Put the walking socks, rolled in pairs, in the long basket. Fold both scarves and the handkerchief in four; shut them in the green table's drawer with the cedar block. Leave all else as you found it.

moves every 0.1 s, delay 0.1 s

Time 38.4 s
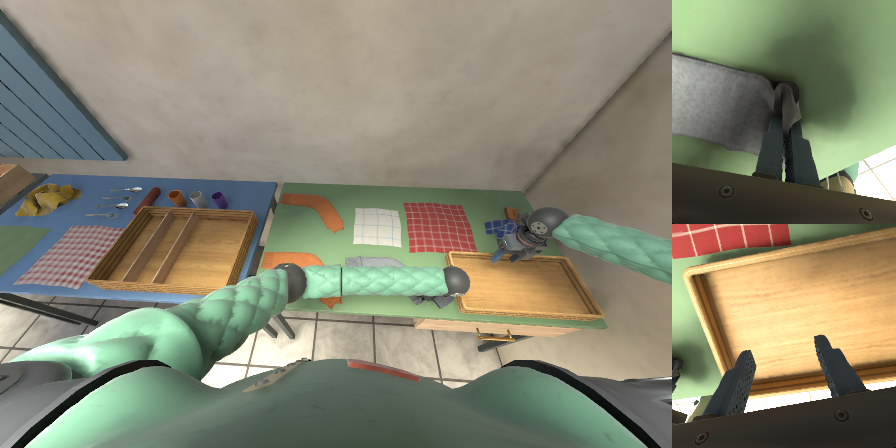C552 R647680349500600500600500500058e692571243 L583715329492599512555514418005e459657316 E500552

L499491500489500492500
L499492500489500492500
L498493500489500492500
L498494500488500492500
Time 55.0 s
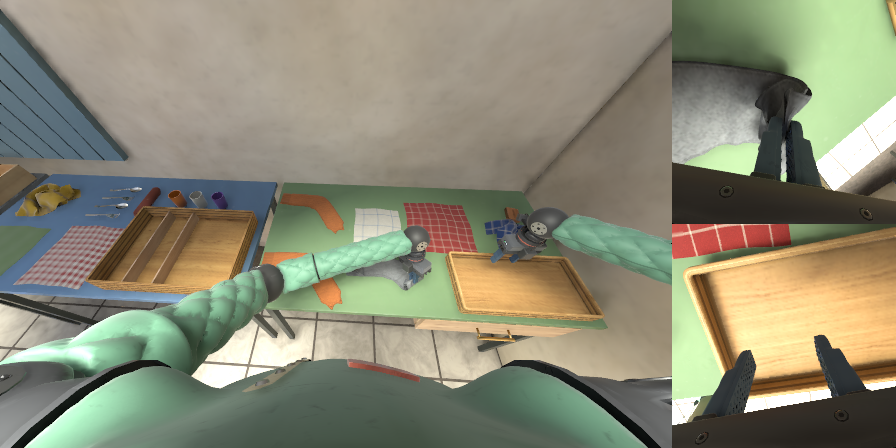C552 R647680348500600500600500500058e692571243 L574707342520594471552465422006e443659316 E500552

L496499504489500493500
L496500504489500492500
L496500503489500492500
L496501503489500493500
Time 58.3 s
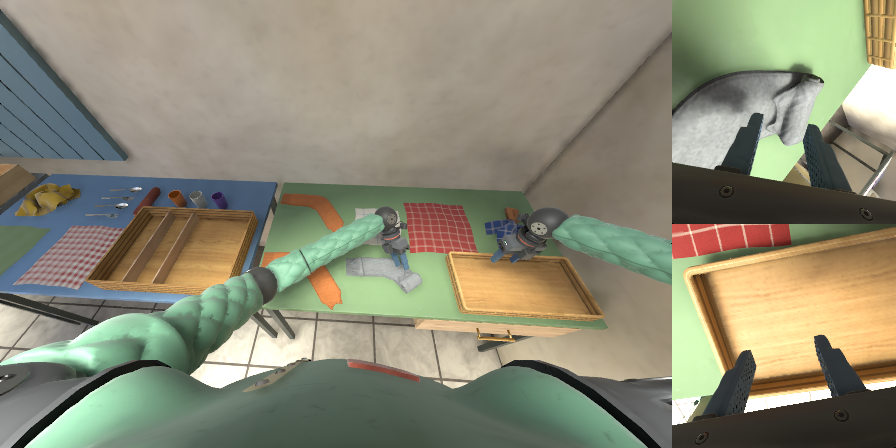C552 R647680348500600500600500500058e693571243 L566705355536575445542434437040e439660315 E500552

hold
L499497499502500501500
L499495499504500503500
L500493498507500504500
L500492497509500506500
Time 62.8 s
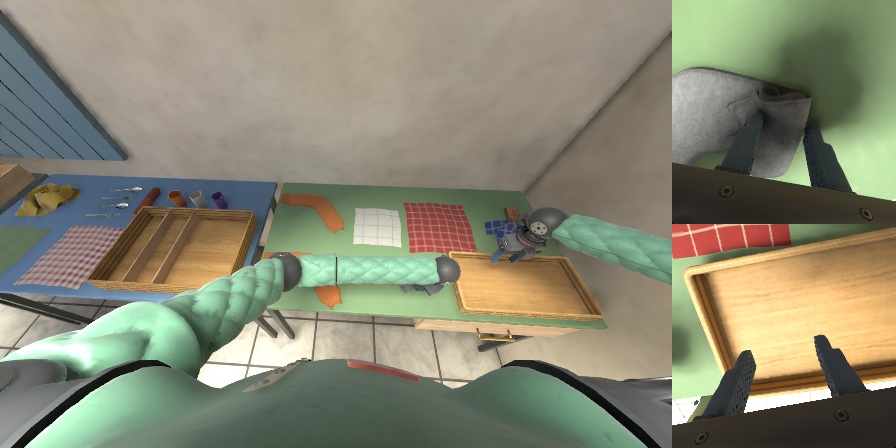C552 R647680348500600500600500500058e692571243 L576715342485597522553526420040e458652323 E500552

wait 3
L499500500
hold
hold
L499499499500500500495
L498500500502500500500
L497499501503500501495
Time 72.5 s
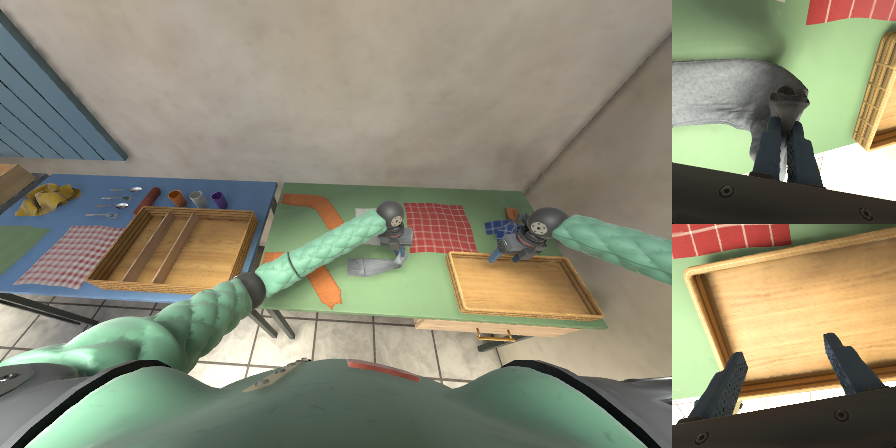C552 R647680348500600500600500500075e692571243 L560687360532594488592466478008e431662312 E500552

L488487504501488508500
L488487504501488508500
L487488505501488508500
L487488506501488509500
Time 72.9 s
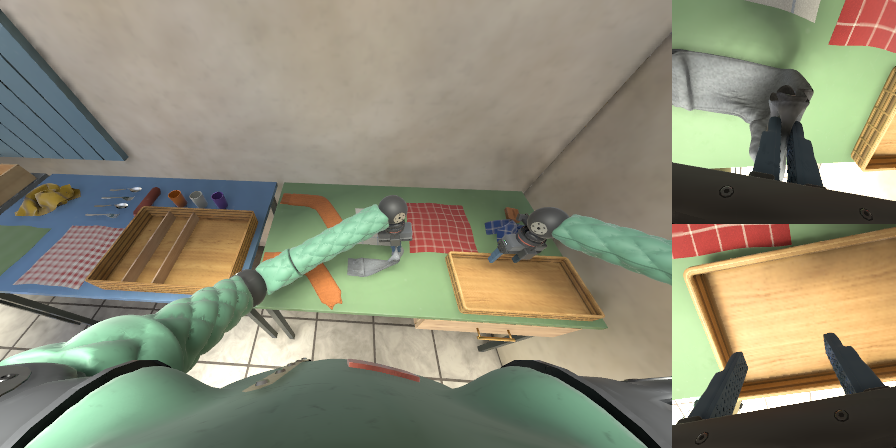C552 R647680348500600500600500500075e692571243 L555682361523597493597477492008e431661313 E500552

L486489506501488509500e506493510
L486489505501488508500
L486490504501488508500
R499498498 L487490504501488508500e504489515
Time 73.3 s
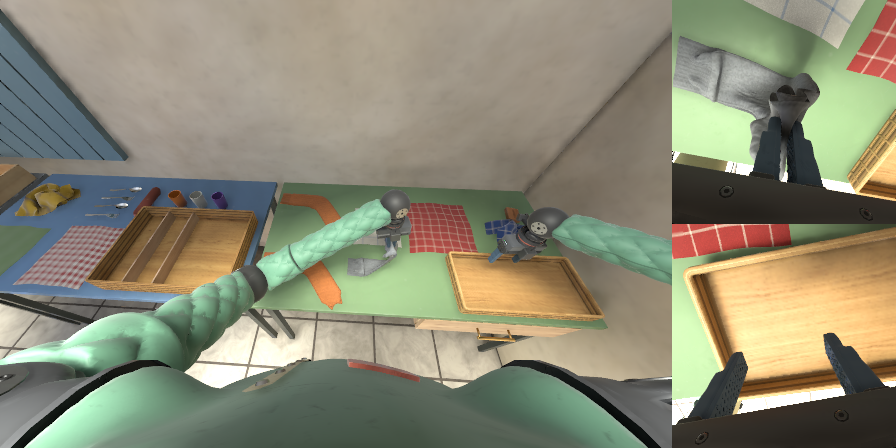C552 R647680348500600500600500500075e692571243 L549678364510599498599490512008e432659316 E500552

L487489504500488508500e499482523
L488490505499488506500e496481523
L489491504498487503500e495483519
L490491502496487500500e492486515
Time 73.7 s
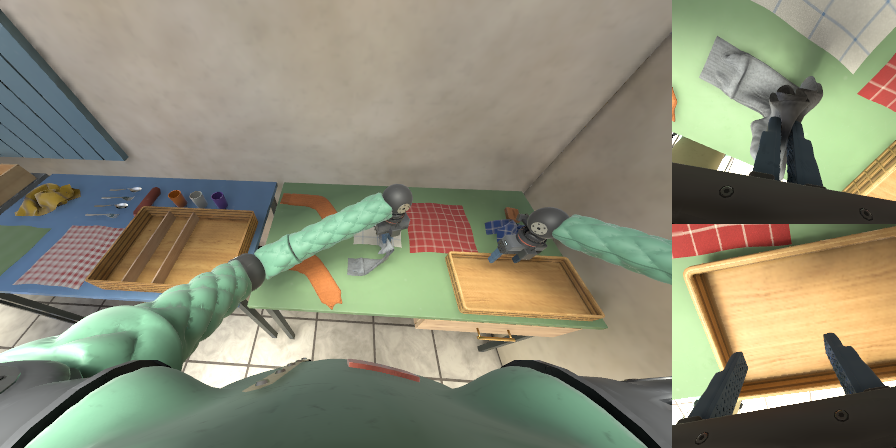C552 R647680348500600500600500500075e692571243 L545675366502600498596499527008e430654323 E500552

L491490502495487497500e491488513
L492491502495487496500e490489511
L492491502495487496500e489488511
L492491502494487496500e489487511
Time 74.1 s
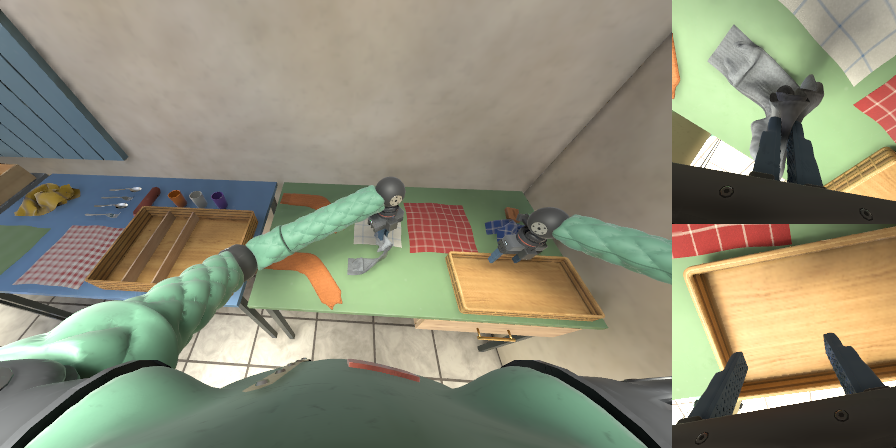C552 R647680348500600500600500500075e693570242 L541671368507599492588498548008e423648328 E500552

L492492502494487496500e489489509
L492492503495487496500e492495504
L492492503495487497500e492495503
L492493502495487497500e490493505
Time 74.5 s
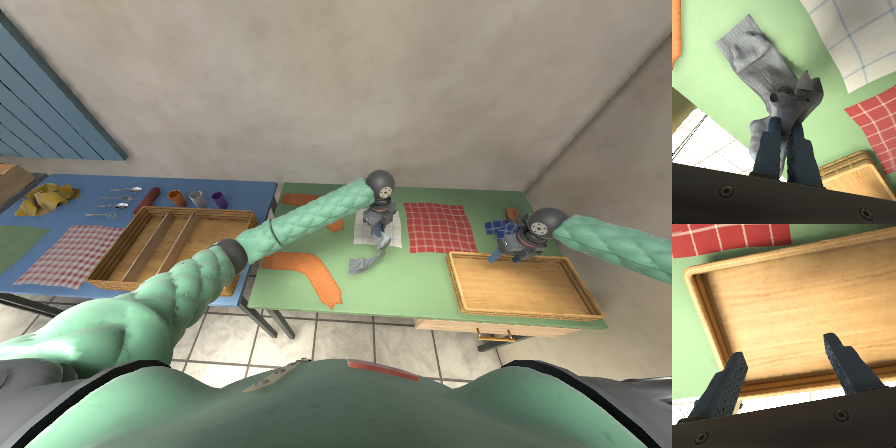C552 R647680348500600500600500500075e693570242 L538668369515598486577498564008e417645330 E500552

L492492503495486496500e491496502
L493493502495487496500
L493494502496489497500
L495496501497492498500
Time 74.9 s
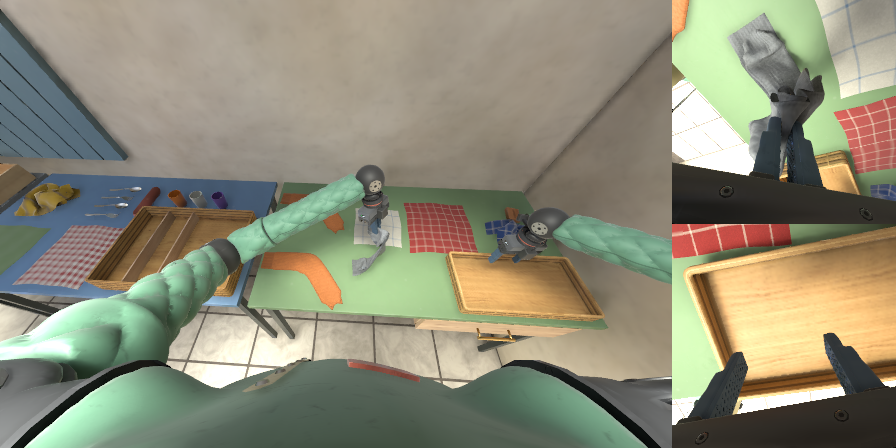C552 R648680348500600500600500500075e693570242 L536666371522596483565499576008e413645330 E500552

L496497501498494498500
hold
hold
hold
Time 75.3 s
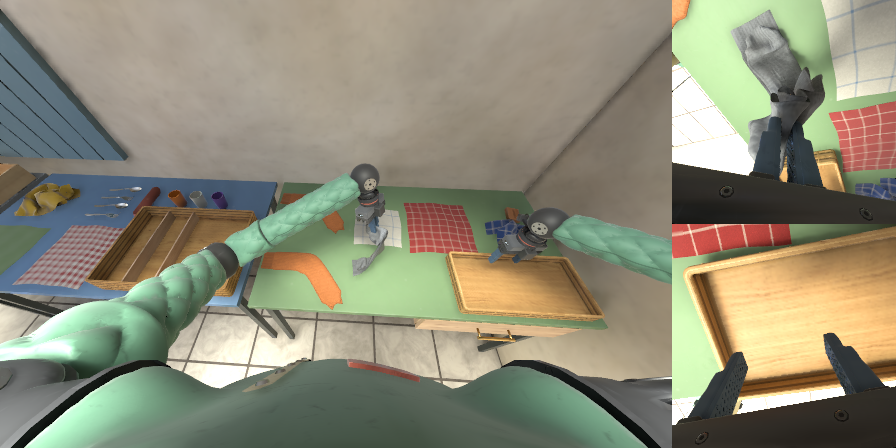C552 R648680348500600500600500500075e693570242 L535665371525595482560500580008e411646327 E500552

hold
hold
L499498499
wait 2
R497499499501501500500
R490500499501503503500
R481502499502507506500e497516501
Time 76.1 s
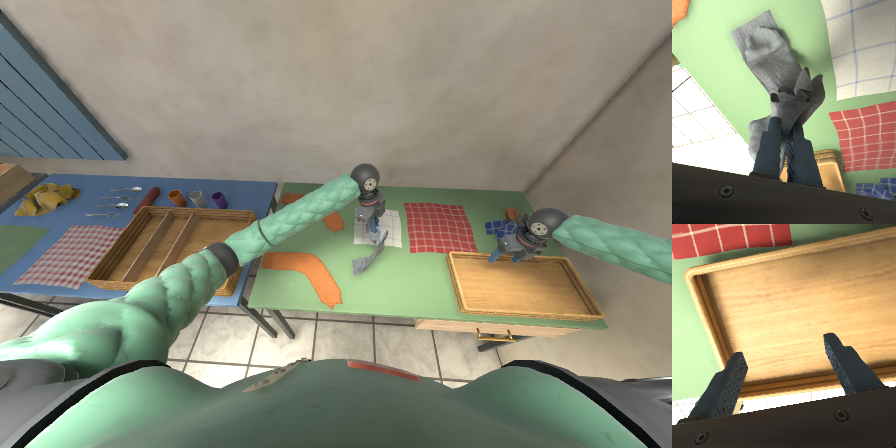C552 R646680348498600501600502498075e693571242 L535665371525595482560500580008e411646327 E500552

R471504500503511509500e497516502
R461505501503514513500e497518502
R452505501502518517500e496522502
R446503501501522520500e496522501
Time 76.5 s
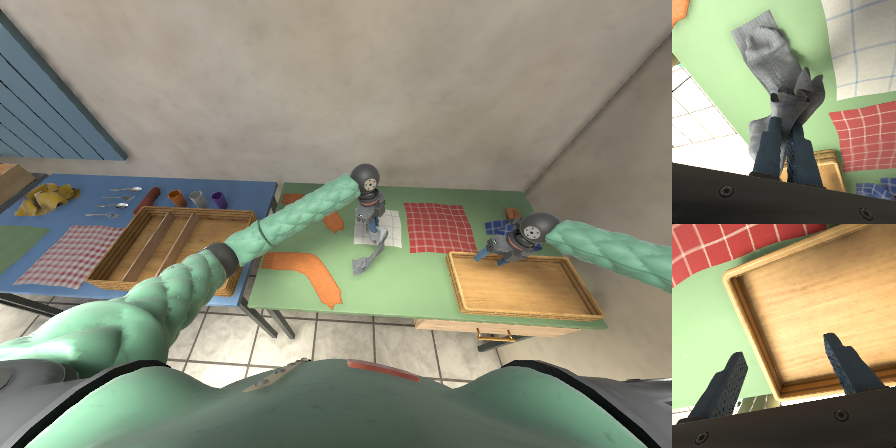C552 R630683349480598506595520478075e692575243 L535665371525595482560500580008e411646327 E500552

R440499502500525522500e495523502
R435497502498528525500e495524501
R432492502495530527500e494525503
R433488503492531529500e494524504
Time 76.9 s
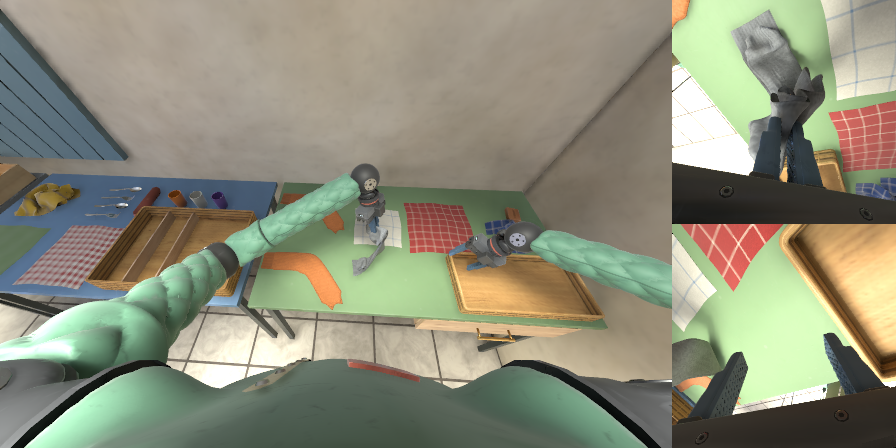C552 R604682350452586517567548443075e691581243 L535665371525595482560500580008e412646327 E500552

R434484504490532531500e493525504
R439481505487532531500e493524504
R443479505484532531500e493524504
R450478505483530531500e493522505
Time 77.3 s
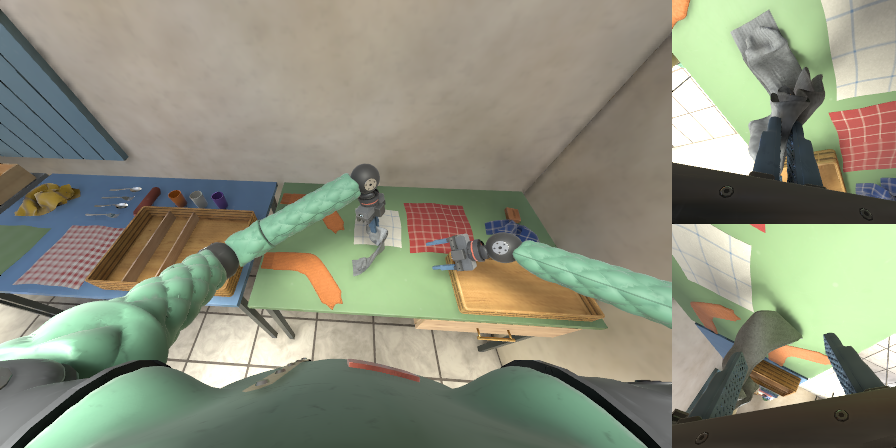C552 R578675353429564531508551414075e689589245 L535665371525595482560500580008e412646327 E500552

R456478505482528530500e493522504
R463479505482526528500e493521503
R469481504483522525500e493519504
R474484504483520524500e493519504
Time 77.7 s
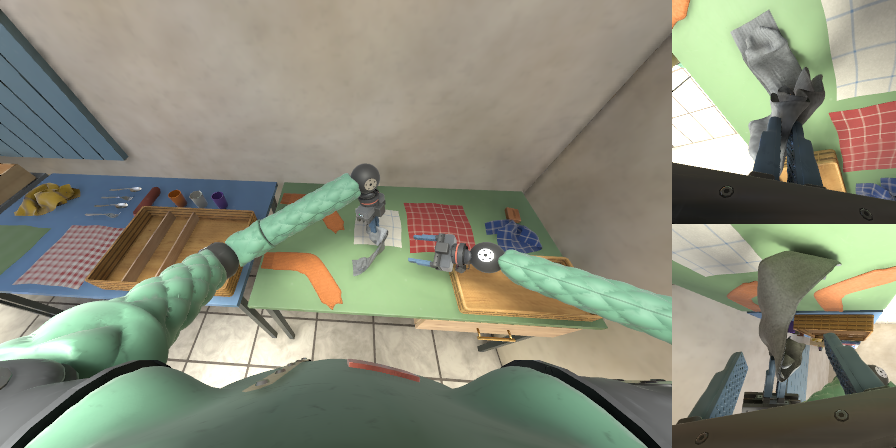C552 R562667355422543546458519411075e687595247 L535665371525595482560500580008e412646327 E500552

R479487504485517520500e493518503
R484489503487514517500e494516502
R488491502490510513500e495513501
R491494501494507509500
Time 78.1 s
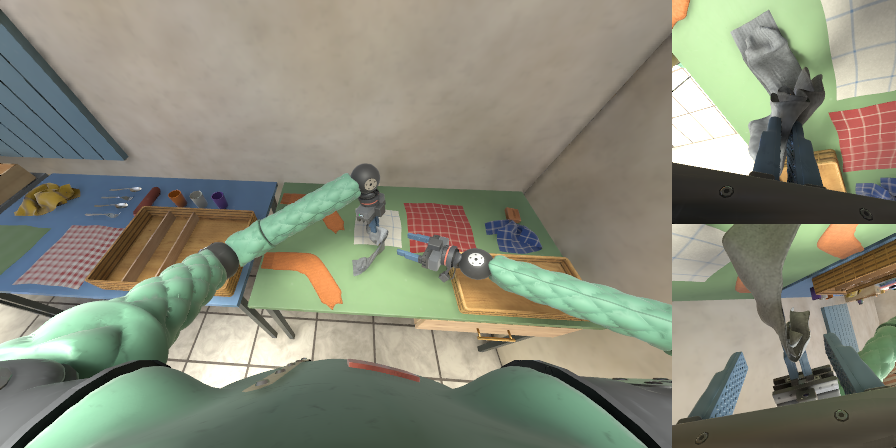C552 R556663357423533555439488421075e685599248 L535665371525595482560500580008e412646327 E500552

R494495500497504505500
hold
hold
hold
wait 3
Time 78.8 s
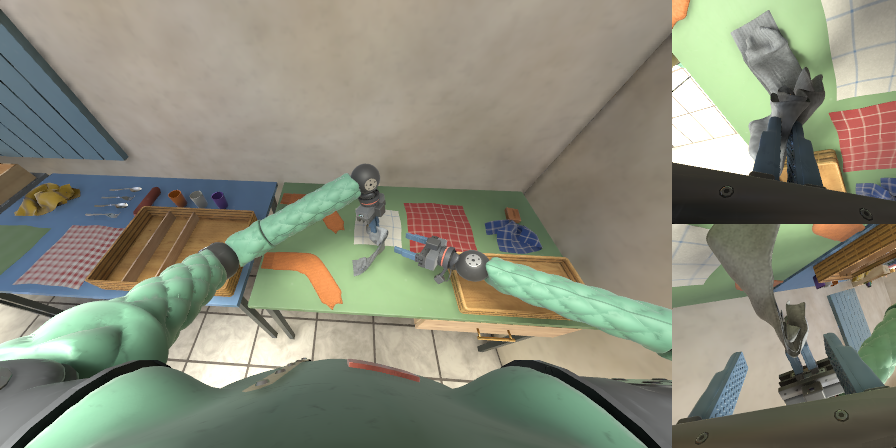C552 R555662357423531557437483424075e685601247 L535665371525595482560500580008e412646327 E500552

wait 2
L502497497
L504496495
L508495492
L510494490
L512493489
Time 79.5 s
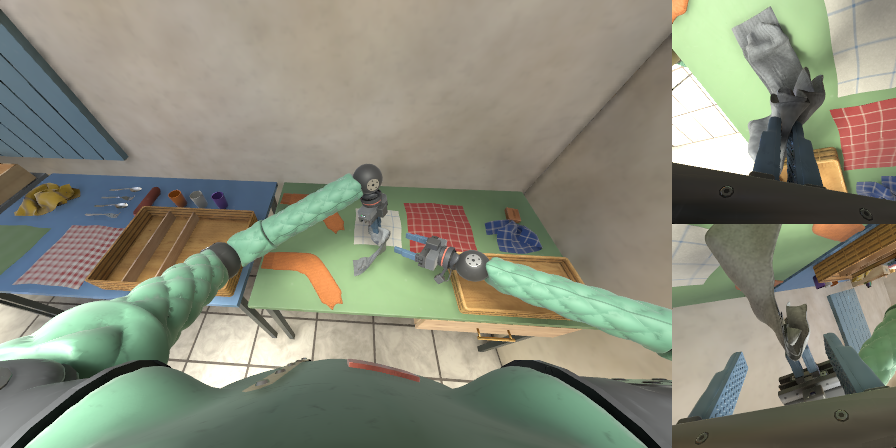C552 R555662357423531557437483424075e685601247 L538664369525595482560500580008e415647328 E500552

L513493488
L514493488499500500500
L513493488
L514492488
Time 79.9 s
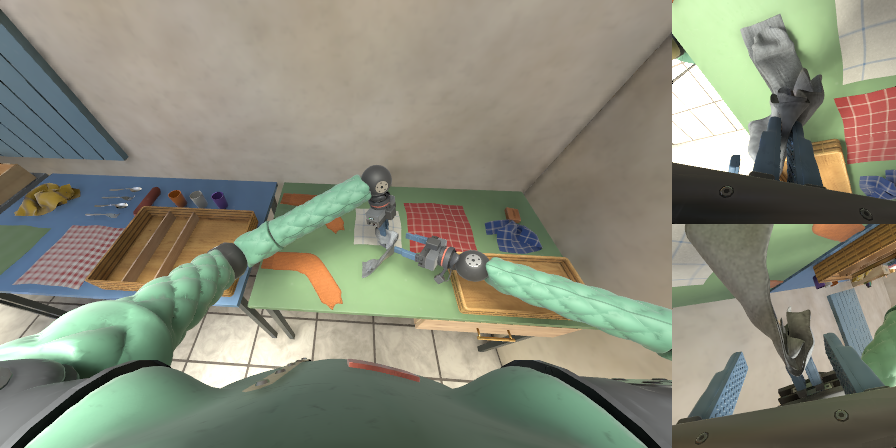C552 R555662357423531557437483424075e685601247 L544662365525595481560500580008e420648328 E500552

L514492487
L514492487
L513493488
L513493489
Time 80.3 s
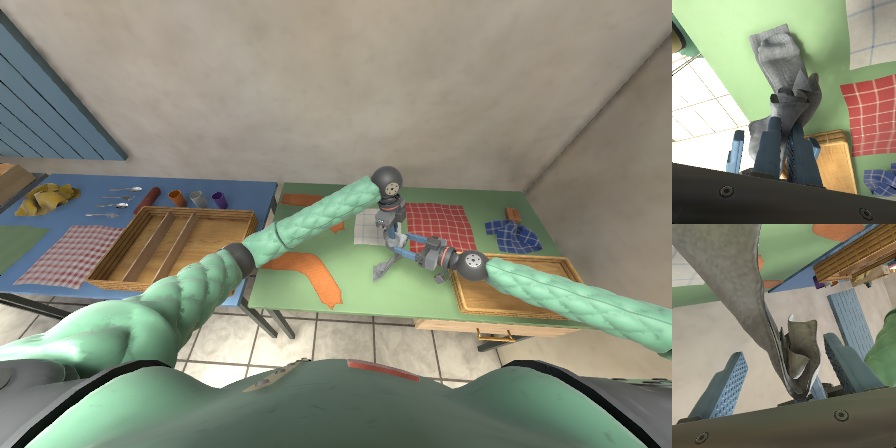C552 R555662357423531557437483424075e685601247 L550660361525595481560500580008e424648328 E500552

L511494490
L508495492
L505495494
L502496496
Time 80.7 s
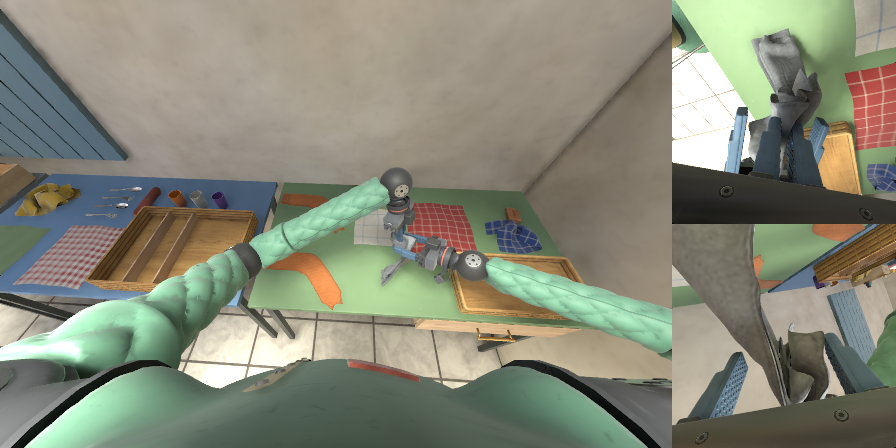C552 R555662357423531557437483424075e684601248 L555657357525595481560500580008e429649329 E500552

L500498498
hold
hold
hold
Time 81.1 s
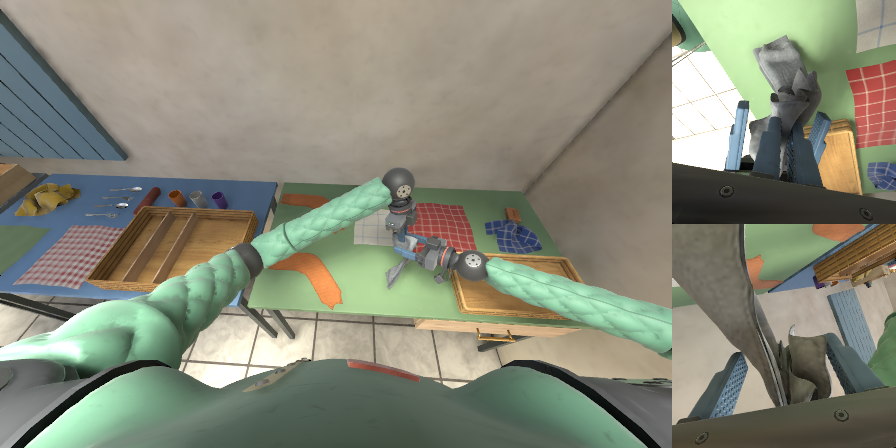C552 R555662357423531557437483424075e685601248 L556657356525595481560500580008e430649329 E500552

hold
hold
hold
hold
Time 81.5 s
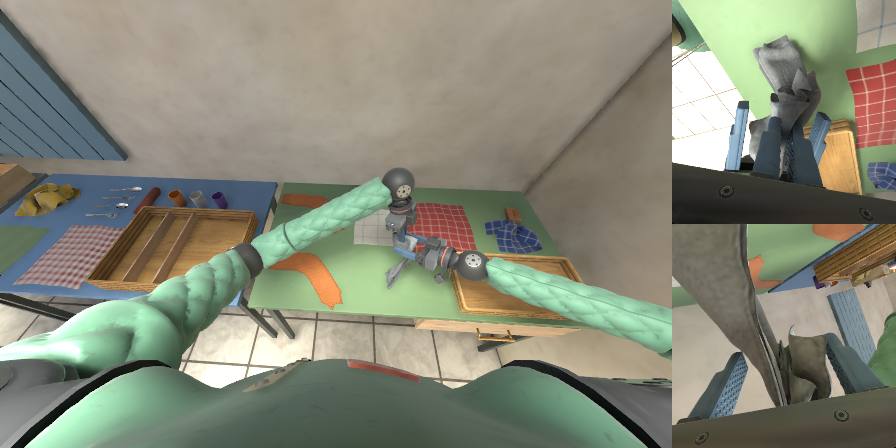C552 R555662357423531557437483424075e685601248 L556657356525595481560500580008e430649329 E500552

hold
hold
R498498499500500500495
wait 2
R498499499500500499495
hold
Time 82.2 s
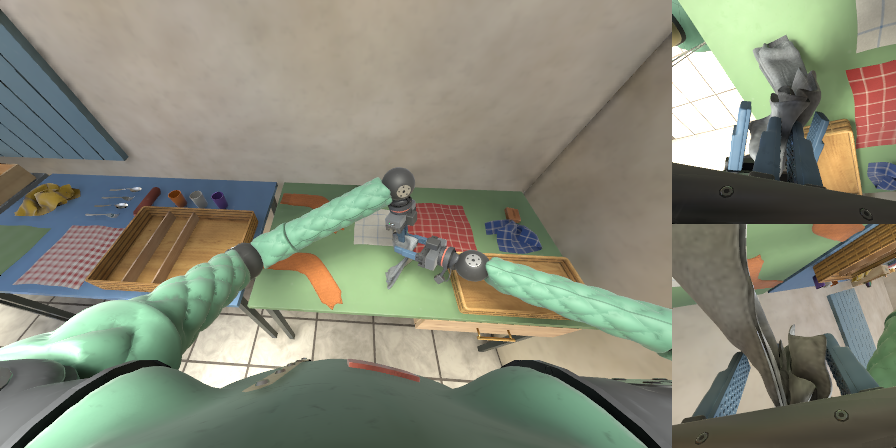C552 R554662357424531557437483424065e685600248 L556657356525595481560500580008e429649329 E500552

R499498500500500500495
R498498499
R498498498500500500495
hold
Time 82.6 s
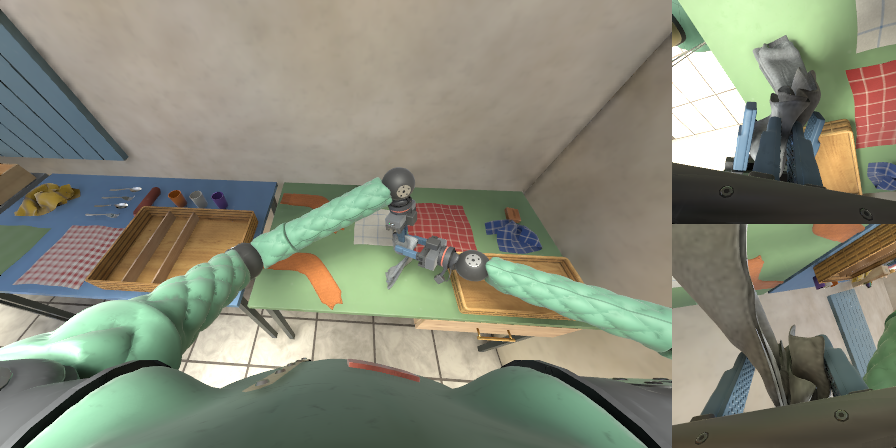C552 R555662357423531557437483424055e685600248 L556657356525595481560500580008e429649329 E500552

hold
R498499500500500500495
hold
R498498499500500500495
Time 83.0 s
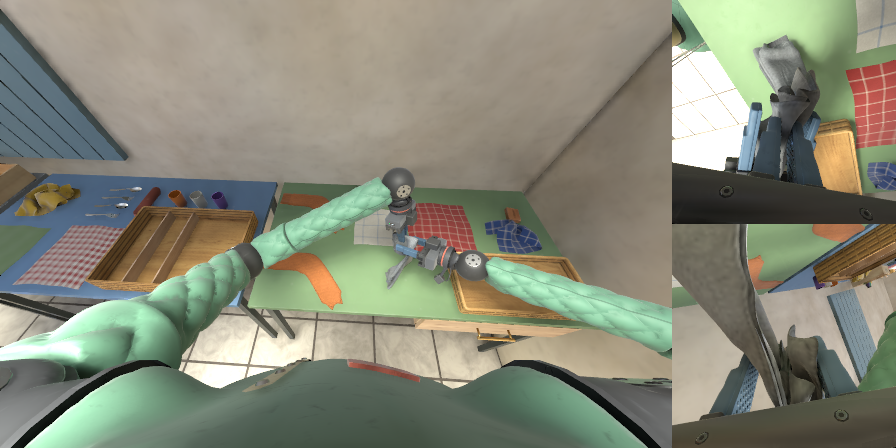C552 R555662357423531557437483424050e685600248 L556657356525595481560500580008e429649329 E500552

hold
R498498499500500500495
hold
R498498499500500499495
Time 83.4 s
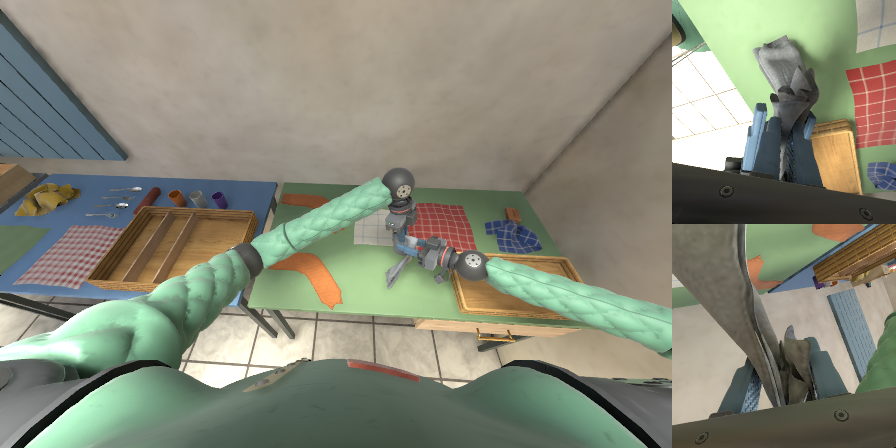C552 R555662357423531556437483424040e685601248 L556657356525595481560500580008e430649329 E500552

hold
hold
hold
R498499499500500500495
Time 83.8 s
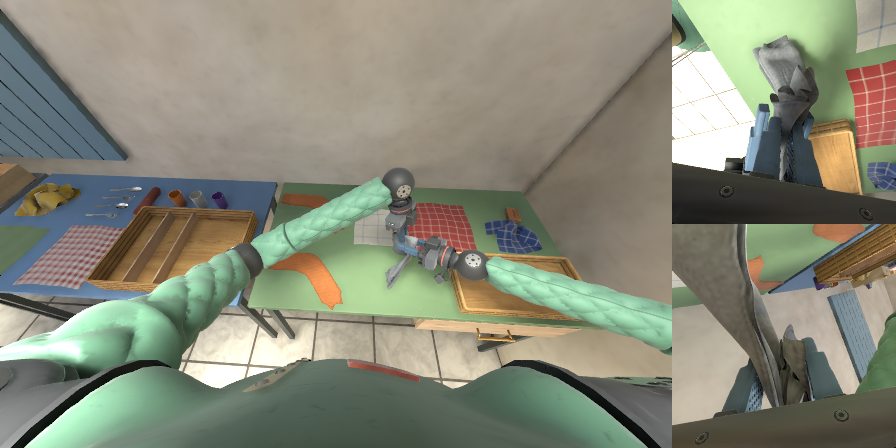C552 R555662357424531556437483424035e685599249 L556657356525595481560500580008e430649328 E500552

hold
R498498499500500500495
hold
R498498499500500500495
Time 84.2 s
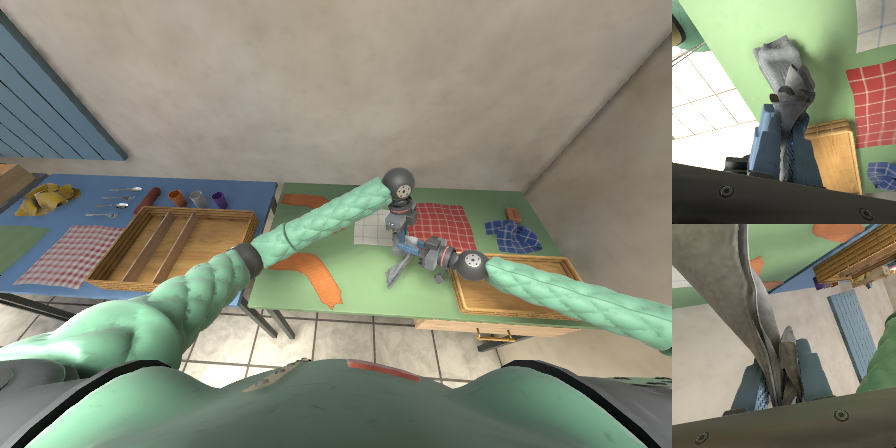C552 R555662357424531556437483424025e685599249 L556657356525595481560500580008e429649329 E500552

hold
hold
hold
hold
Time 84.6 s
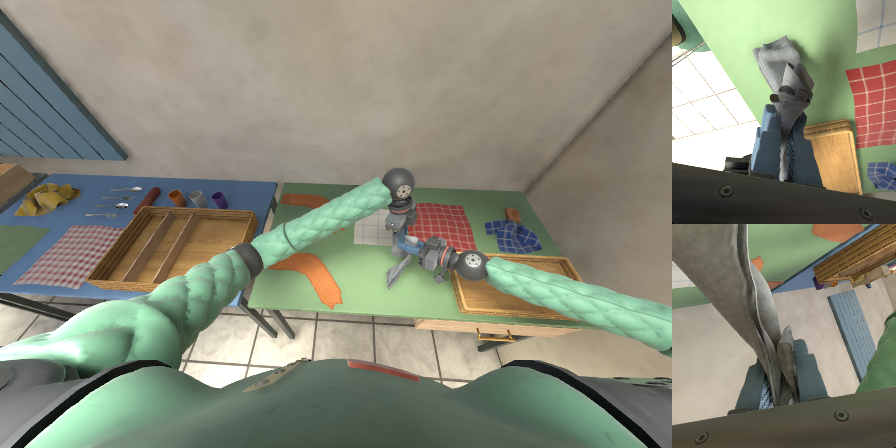C552 R555662357424531556437483424020e685599249 L556657356525595481560500580008e429649329 E500552

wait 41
R499498499501500500495
hold
R498499499
R498498500500500500495
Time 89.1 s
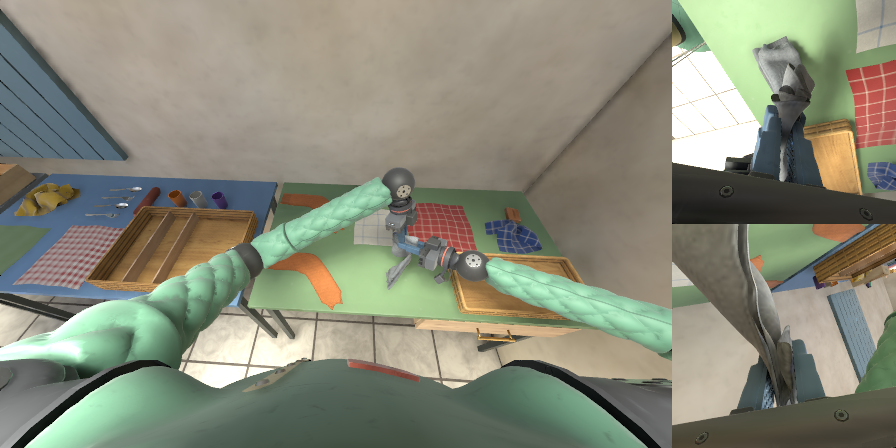C552 R555662357423531557437484424016e685601247 L556657356525595481560500580008e429649329 E500552

hold
hold
R498498499500500499496
hold
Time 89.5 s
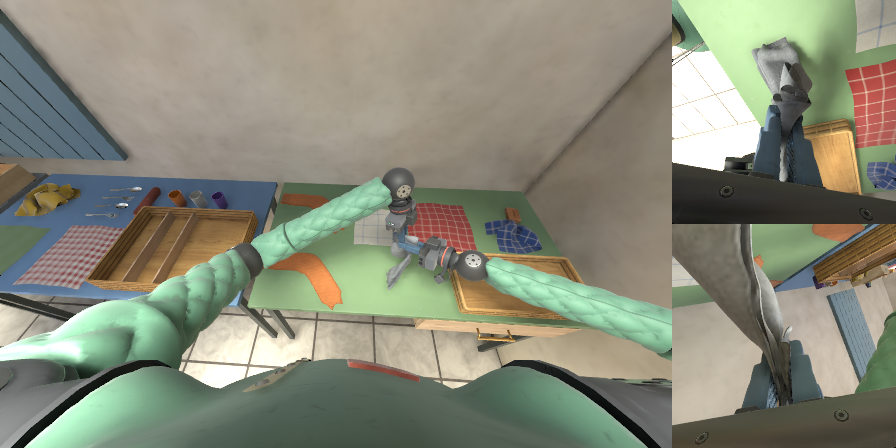C552 R554662357423531556437483424011e685600248 L556657356525595481560500580008e430649329 E500552

hold
hold
R499498500500500500497
hold
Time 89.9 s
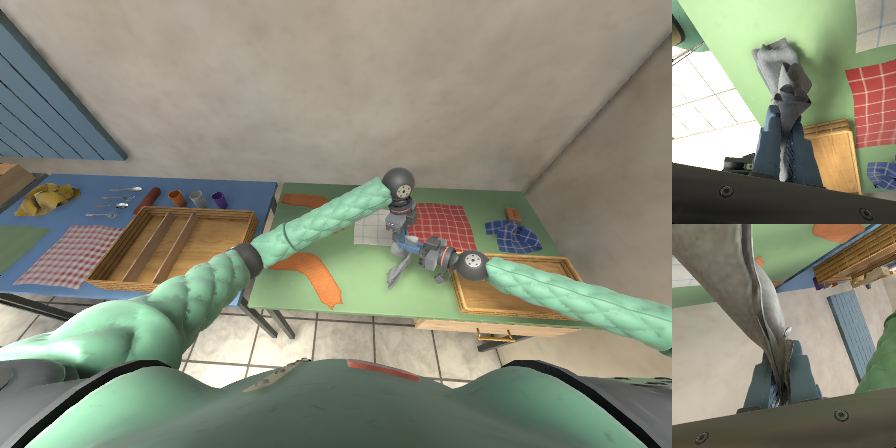C552 R554662357423531556437484424010e685599248 L556657356525595481560500580008e430649329 E500552

hold
hold
L499498499
hold
hold
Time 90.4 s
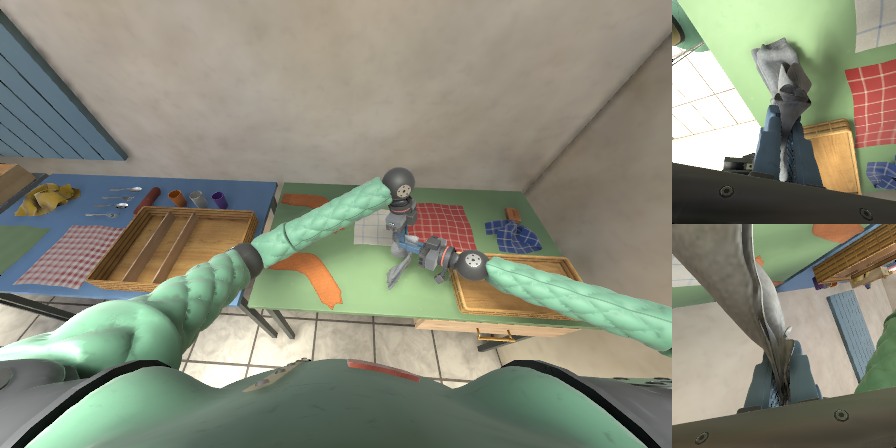C552 R555662357423531556437484424010e685600248 L556657357525595481560500580008e430649329 E500552

hold
hold
L498499498500500500514
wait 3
L499498499500500500514
